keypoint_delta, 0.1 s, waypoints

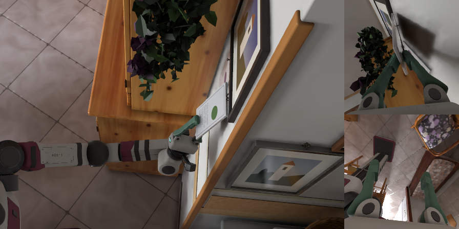R -174 1281 -67, 0 100 0, 7 0 -100, 100. L 171 1184 514, 37 -87 32, 93 36 -7, 6. Camera 1704, 7 91 41, 100 -8 0

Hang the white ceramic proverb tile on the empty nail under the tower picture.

R499500500 L508500499495498498505502498
